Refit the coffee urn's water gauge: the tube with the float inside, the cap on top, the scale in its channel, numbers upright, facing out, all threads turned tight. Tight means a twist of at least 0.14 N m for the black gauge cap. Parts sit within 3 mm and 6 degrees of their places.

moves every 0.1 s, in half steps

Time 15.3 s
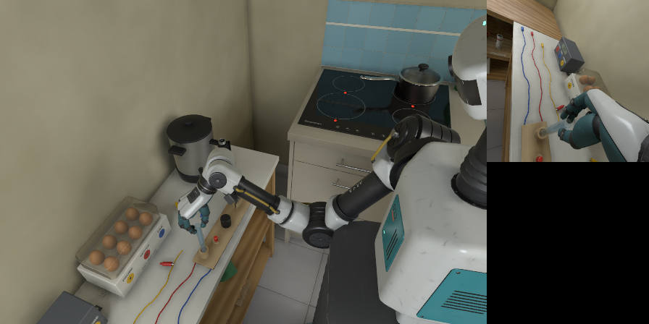C544 R455696384500600500411500455014t515531625i524560626m507561626r490540566l478539560e542679369

Rt501509497i499497498m499498498r500500499l501500499
Rt501515495i499495497m499495497r500500497l501500497
Rt501515495i499493498m499494498
Rm500493498r500500497l501500497
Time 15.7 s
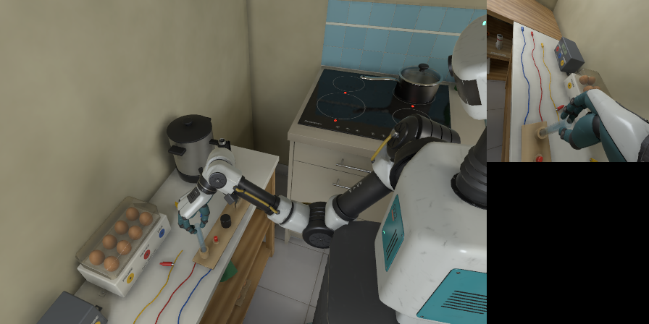C544 R455696384500600500411500455012t515534624i524560625m506561625r490540563l479539557e542679369

Rr500500497l501501498
Rm500493497r500500497l501501498
Rr500500497l500500498
hold
R501486497r500501497l500500498
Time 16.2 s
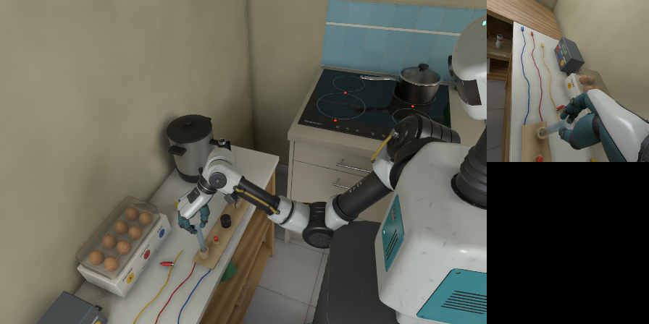C544 R455696384500600500411500455012t515534624i524560625m506560625r491540559l479540554e542679369

R501470497
R502450499
R503436501t502513496i498493497r499501499l500501499
R504432519502504499500
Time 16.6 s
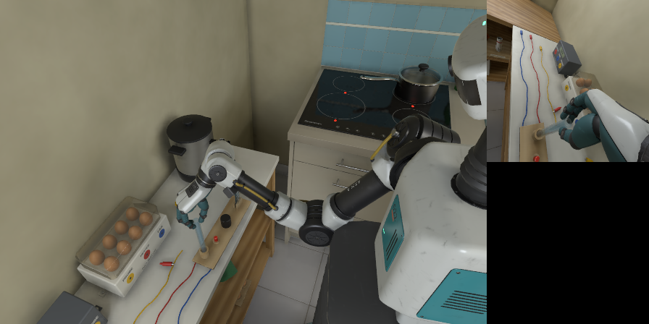C544 R455688384500600500411500455012t515533624i524560625m506560625r490541557l479540552e539677370

R510436548502514499500
R513444576500522500500r500501499l500501499
R516448593500526500500
R517452599500526500500
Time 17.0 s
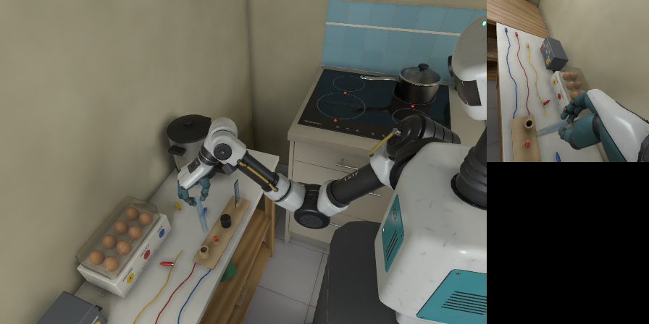C544 R457677398500600500406500467012t516533624i524560625m506560625r490542556l478542551e539674384

R517452599500528500500
R516454597500528500500
R516454597500528500500
R517454599500528500500
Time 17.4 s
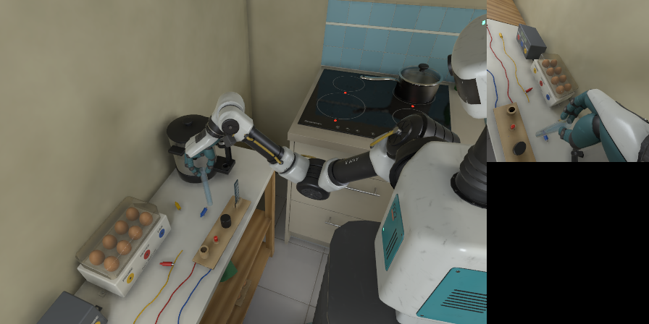C544 R461668418500600500401500486012t516533624i524560625m506560625r490542556l478542551e543667402

R516452602501528502500
R517454599503528501500
R517454599502528499500
R516454597500528500500
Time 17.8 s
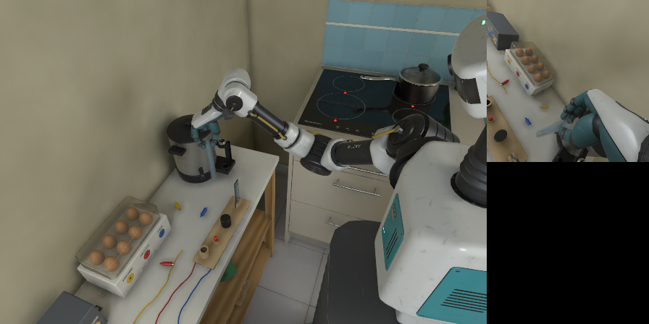C544 R464660439501600500400501505012t516533624i524560625m506560625r490542556l478542551e548658417

R514452599501528502500
R516452597501528502500
R517452599502528499500
R516456597502528499500
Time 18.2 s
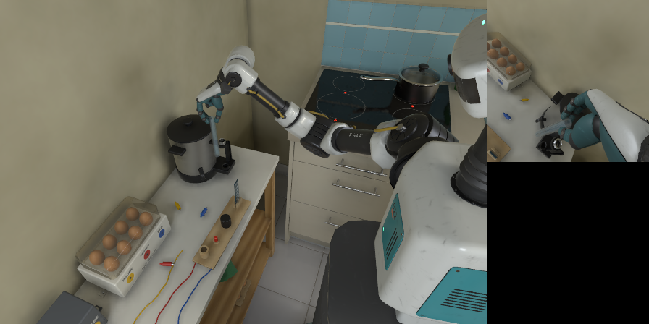C544 R467651460500600500403500525012t516533624i524560625m506560625r490542556l478542551e548648425

R515462591502526499500
R512476572503522501500
R509500539
R505512513501506502500
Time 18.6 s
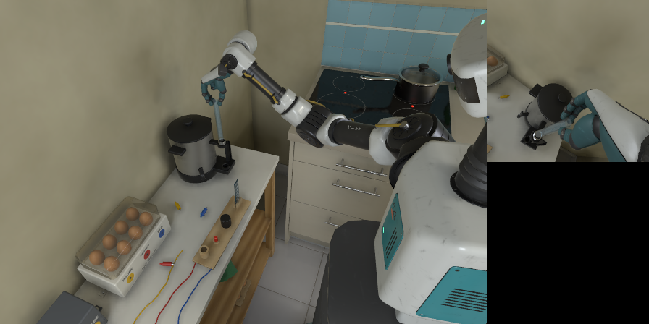C544 R469647475500600500408500538012t516533624i524560625m506560625r490542556l478542551e546642427

R503508501500502500500
hold
hold
hold
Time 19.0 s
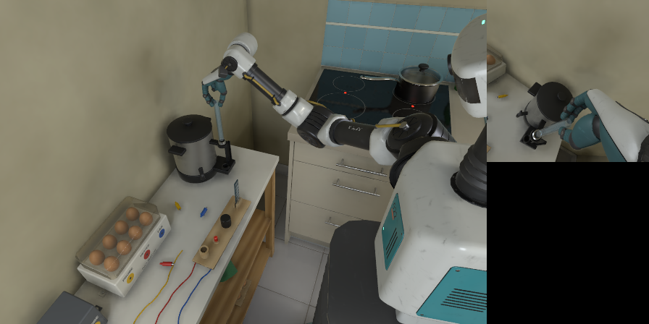C544 R469648475501600500408500539012t516533624i524560625m506560625r490542556l478542551e546642427

R502496496
hold
R502500496
R502502496t500513496r500501499
R502502496
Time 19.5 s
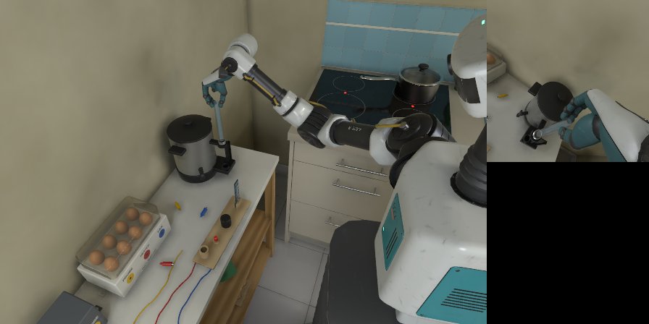C544 R469649475501600500408500539012t515533624i524560625m506560625r490542556l478542551e547643427

R502500496
R502500496
R501500497
R502502499
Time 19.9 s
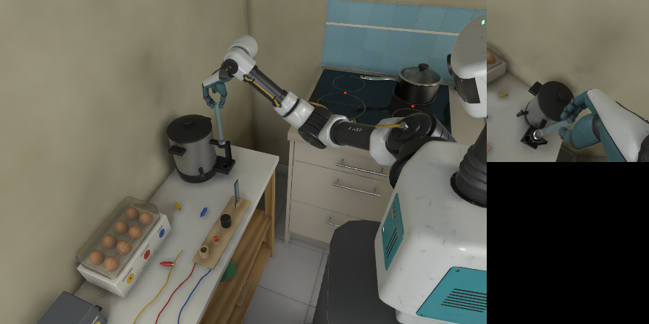C544 R469650475500600500408500539012t515533624i524560625m506560625r490543556l478542551e547643427

R502502496
R502504496
R502502496
hold
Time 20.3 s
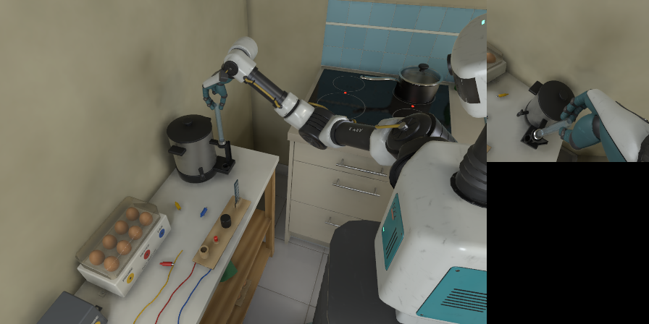C544 R470651475501600500408500539012t515533624i524560625m506560625r490543556l478542551e548644427

hold
R501496497
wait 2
R502510496
R504528495
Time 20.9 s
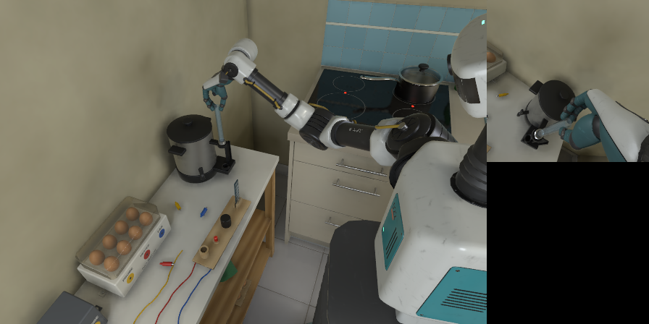C544 R469654475501600500408500539012t515533624i524560625m506560625r490543556l478542551e548644427

R504544495
R503552493
R501560495
R500566496
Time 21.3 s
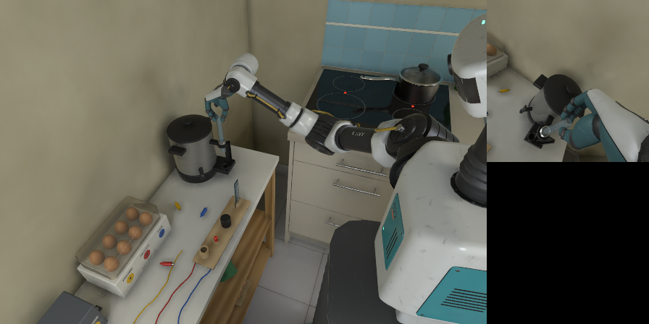C544 R470665475501600500408500539012t515533624i524560625m506560625r490543556l478542551e552649426

R501568497
R502568496
R503560498t502513496
R503546498
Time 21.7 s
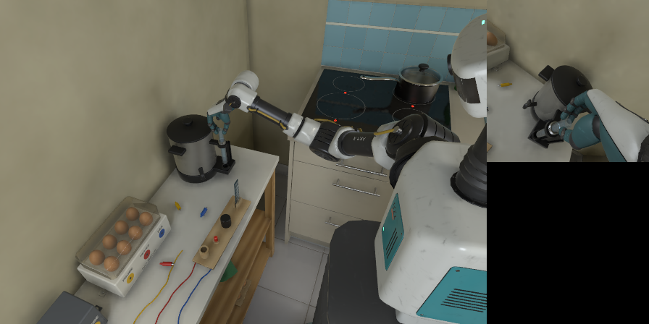C544 R470679475501600500408500539012t515533624i524560625m506560625r490543556l478542551e555654424

R501526497
R501512497
hold
hold
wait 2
